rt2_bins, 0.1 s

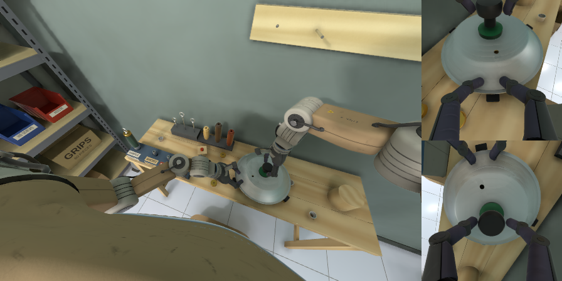R 434 -106 121, -1 0 -100, 95 31 -1, 49, tips 0 -33 146, 0 33 146. L 376 -5 59, 37 -65 -67, -87 -50 0, 26, tips 0 21 146, 0 -21 147. Base. Head 21 53. Camera 86 27 680, 56 21 -80, 35 -94 0

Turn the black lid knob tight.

0 128 127 128 127 128 170 144 128 128 128 128 128 128 128 128 128 128 128 128 202 128 128 128 128 128 128 128 128 128 128 128
